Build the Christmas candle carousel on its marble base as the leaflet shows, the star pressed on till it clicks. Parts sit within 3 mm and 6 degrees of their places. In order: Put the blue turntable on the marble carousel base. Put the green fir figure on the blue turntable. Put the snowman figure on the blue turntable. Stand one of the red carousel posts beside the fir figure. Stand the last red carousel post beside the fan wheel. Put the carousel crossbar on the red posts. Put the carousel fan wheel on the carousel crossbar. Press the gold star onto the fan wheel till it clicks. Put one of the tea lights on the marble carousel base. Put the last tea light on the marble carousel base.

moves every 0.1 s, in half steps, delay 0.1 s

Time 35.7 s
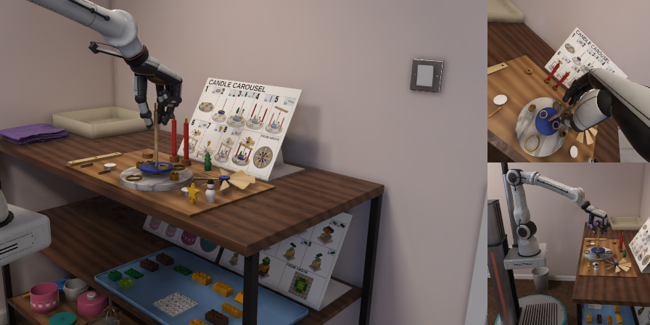C515 R440567604503600505554494584028t521543676i533593678m509592678r486557593l470555585e350476506

hold
hold
R499480498t500495500i500504500m500505500
R499458498
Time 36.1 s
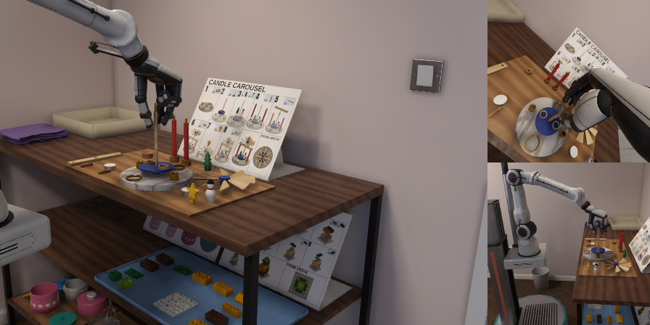C515 R440567604503600505554495584026t521543676i533590678m509590678r486557594l470555585e350476506

R499442496i500504500
R499438496
R499436498
R500440500500504500500
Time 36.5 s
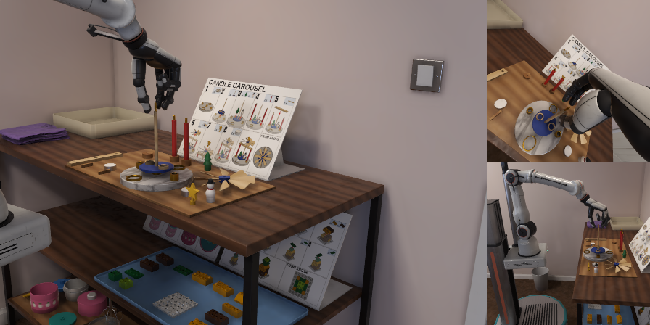C515 R440554603503600505554494584036t521538676i533595678m509595678r486557594l470555585e347476504

R511452507500516502500
R524468514500528502500
R534486522498532501500
R537500527500534500500
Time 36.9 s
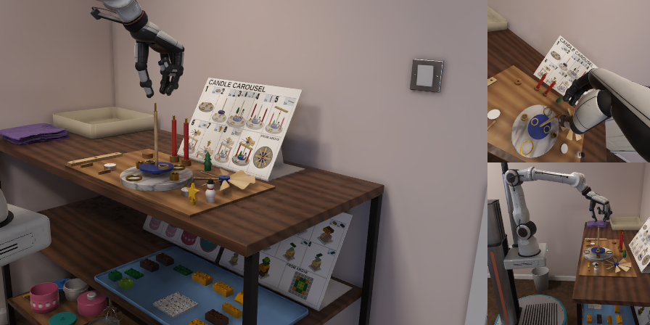C515 R443545605503600505566495575036t521538676i533595678m509595678r486557594l470555585e347476504

R537514527500536500500
R531520526500536500500
R528526523500534498500
R526528522500534498500
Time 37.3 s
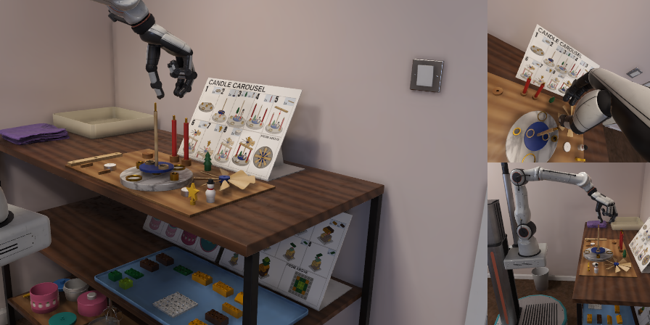C515 R451548612503600504584496554036t521538676i533595678m509595678r486557594l470555585e354476510

R522530520500536498500
R521532517500536498500
R517534516500534498500
R517534516500534498500
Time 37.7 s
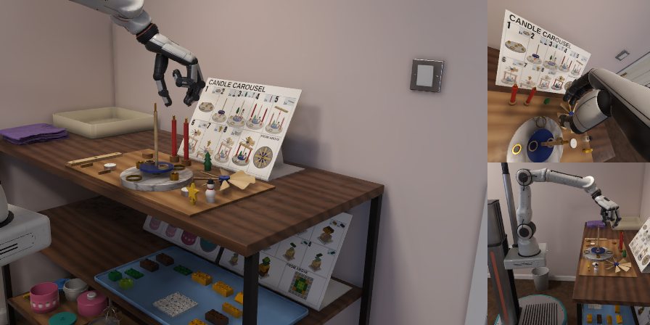C515 R456555616504600504595495530036t521538676i533595678m509595678r486557594l470555585e360476517

R515534514500536500500
R513534513500536500500
R511534513500534500500
R511534513500534500500
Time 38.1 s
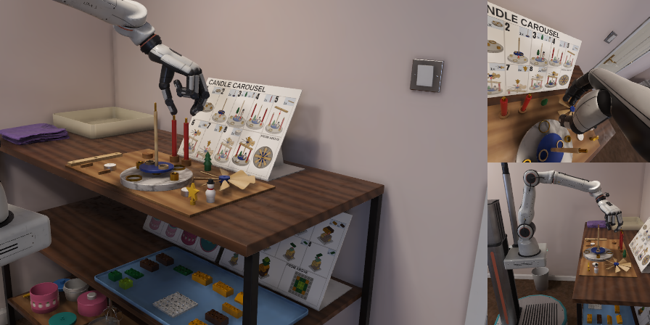C515 R459562619504600504600495503036t521538676i533595678m509595678r486557594l470555585e365478527

R512532511500536500500
R512530509500536498500
R512528509500534498500
R512528509500534500500
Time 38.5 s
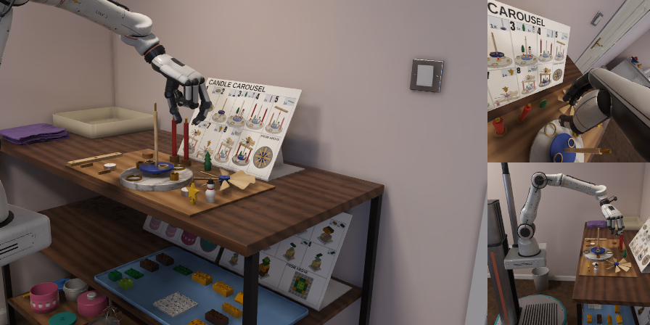C515 R462569622506600503597495475036t521538676i533595678m509595678r486557594l470555585e371482537

R512526509500534500500
R512526509500536500500
R512524509500536500500
R516524510500534500500
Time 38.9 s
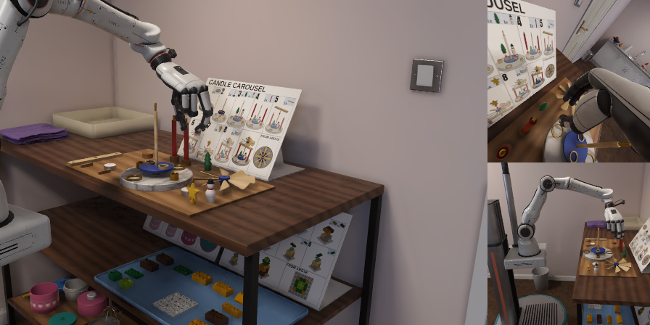C515 R465575625506600502587496450036t521538676i533595678m509595678r486557594l470555585e377488548

R518522510500534500500
R518522510500534500500
R518522510500534500500
R520524511500534498500
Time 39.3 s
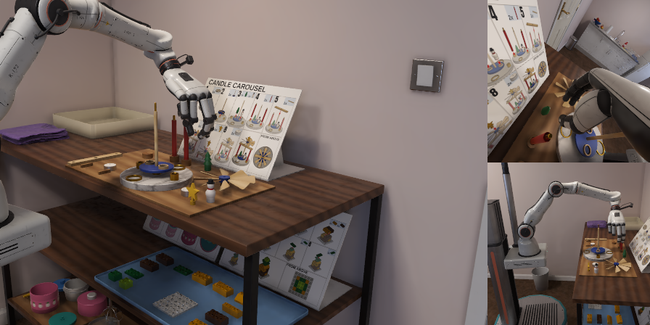C515 R469580627507600501570496429036t521538676i533595678m509595678r486557594l470555585e383497559

R520526513502534499500
R520528513502534500500
R518530512500530500500
R514530511500526500500
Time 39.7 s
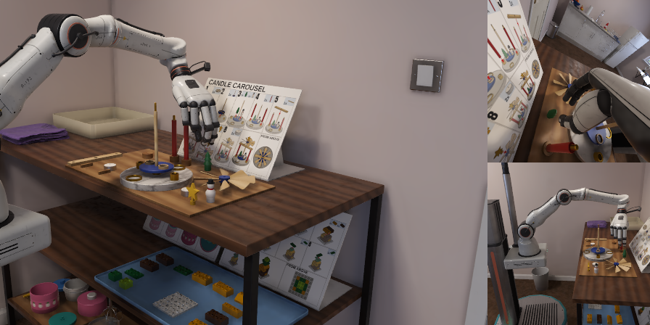C515 R473586630508600500549496413036t521538676i533595678m509595678r486557594l470555585e391510569

R508526508500518500500
R505518503500510500500
R502508500
R500500500502502499500
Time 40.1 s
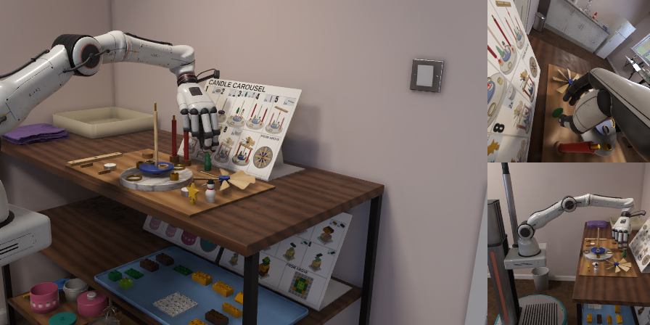C515 R475591632508600499538496408036t521538676i533595678m509595678r486557594l470555585e396522575

hold
R499498498500500500500
hold
hold
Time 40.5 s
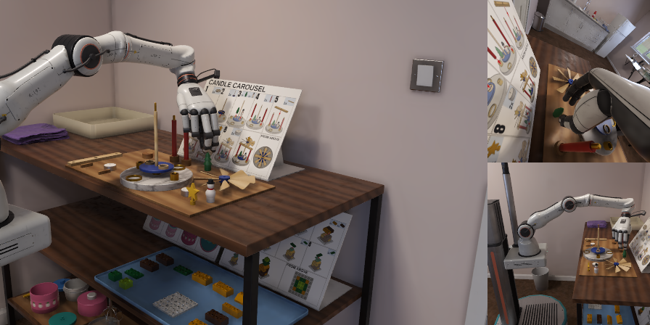C515 R475591632508600499537496407036t521538676i533595678m509595678r486557594l470555585e396522575

hold
hold
hold
R501496496
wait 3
R499514498
